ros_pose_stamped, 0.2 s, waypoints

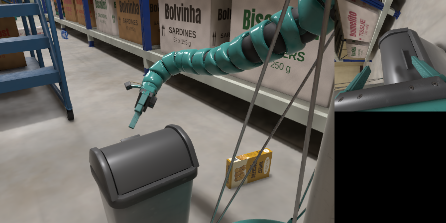R 574 142 522, -55 72 -43, 61 -1 -79, 110. Camera -258 495 955, 78 -46 -42, -52 -85 -4
pose: {position: {x: 0.5740, y: 0.1423, z: 0.5216}, orientation: {x: -0.710, y: -0.462, z: 0.040, w: 0.530}}
gripper: {position: 0.1100}

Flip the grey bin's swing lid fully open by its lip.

pose: {position: {x: 0.5738, y: 0.1427, z: 0.5184}, orientation: {x: -0.710, y: -0.462, z: 0.040, w: 0.530}}
